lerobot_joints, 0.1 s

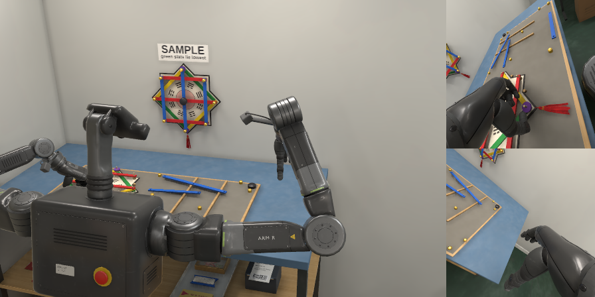R joints 102 80 -28 112 -86 115 -150, 365 -412 277, 0 0 -100, 100 0 0, 96, tips 15 -12 123, 21 106 124, 4 106 125, -13 107 122, -28 104 102. L joints 112 84 -92 113 112 -64 -35, 447 321 44, 2 2 -100, -49 87 1, 19, tips 16 -23 107, 17 -71 107, 6 -44 74, -9 -40 66, -22 -39 59. Torso joints 140. Base. Camera -836 -599 853, 88 27 -39, 28 -96 -3
{"right_j1.pos": 102.5, "right_j2.pos": 80.4, "right_j3.pos": -27.7, "right_j4.pos": 112.4, "right_j5.pos": -85.9, "right_j6.pos": 115.1, "right_j7.pos": -150.4, "right_grip.pos": 100, "right_thumb_x.pos": 15.0, "right_thumb_y.pos": -12.0, "right_thumb_z.pos": 123.1, "right_index_x.pos": 21.1, "right_index_y.pos": 105.6, "right_index_z.pos": 124.2, "right_middle_x.pos": 4.0, "right_middle_y.pos": 106.2, "right_middle_z.pos": 125.3, "right_ring_x.pos": -12.5, "right_ring_y.pos": 106.7, "right_ring_z.pos": 121.6, "right_little_x.pos": -28.1, "right_little_y.pos": 104.4, "right_little_z.pos": 102.2, "left_j1.pos": 111.5, "left_j2.pos": 83.5, "left_j3.pos": -91.9, "left_j4.pos": 113.0, "left_j5.pos": 111.9, "left_j6.pos": -63.5, "left_j7.pos": -34.9, "left_grip.pos": 20, "left_thumb_x.pos": 16.3, "left_thumb_y.pos": -23.0, "left_thumb_z.pos": 106.8, "left_index_x.pos": 16.9, "left_index_y.pos": -70.8, "left_index_z.pos": 107.5, "left_middle_x.pos": 6.4, "left_middle_y.pos": -43.7, "left_middle_z.pos": 74.0, "left_ring_x.pos": -9.5, "left_ring_y.pos": -40.5, "left_ring_z.pos": 65.7, "left_little_x.pos": -21.5, "left_little_y.pos": -39.2, "left_little_z.pos": 58.8, "t1.pos": 139.6, "forward.pos": 0.0, "left.pos": 0.0, "turn_left.pos": 0.0}

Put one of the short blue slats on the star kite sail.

{"right_j1.pos": 102.5, "right_j2.pos": 80.4, "right_j3.pos": -27.7, "right_j4.pos": 112.4, "right_j5.pos": -85.9, "right_j6.pos": 115.1, "right_j7.pos": -150.4, "right_grip.pos": 100, "right_thumb_x.pos": 14.9, "right_thumb_y.pos": -11.9, "right_thumb_z.pos": 123.1, "right_index_x.pos": 21.1, "right_index_y.pos": 105.6, "right_index_z.pos": 124.3, "right_middle_x.pos": 3.9, "right_middle_y.pos": 106.2, "right_middle_z.pos": 125.3, "right_ring_x.pos": -12.6, "right_ring_y.pos": 106.7, "right_ring_z.pos": 121.6, "right_little_x.pos": -28.2, "right_little_y.pos": 104.3, "right_little_z.pos": 102.2, "left_j1.pos": 113.3, "left_j2.pos": 82.8, "left_j3.pos": -89.5, "left_j4.pos": 111.5, "left_j5.pos": 114.4, "left_j6.pos": -67.3, "left_j7.pos": -33.8, "left_grip.pos": 20, "left_thumb_x.pos": 16.2, "left_thumb_y.pos": -23.1, "left_thumb_z.pos": 106.8, "left_index_x.pos": 17.4, "left_index_y.pos": -70.7, "left_index_z.pos": 107.4, "left_middle_x.pos": 6.4, "left_middle_y.pos": -43.7, "left_middle_z.pos": 74.1, "left_ring_x.pos": -9.5, "left_ring_y.pos": -40.5, "left_ring_z.pos": 65.8, "left_little_x.pos": -21.4, "left_little_y.pos": -39.0, "left_little_z.pos": 59.0, "t1.pos": 139.7, "forward.pos": -0.1, "left.pos": -0.1, "turn_left.pos": 0.0}
